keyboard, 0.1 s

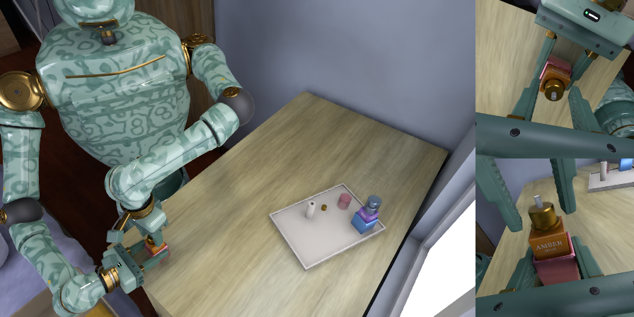R -214 744 402, 70 21 68, 70 0 -72, 46. L -217 682 399, 1 100 0, -82 1 57, 40. Base. Camera 1542, 0 71 70, 100 0 0

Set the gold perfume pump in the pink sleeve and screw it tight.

R> x8 L> q12
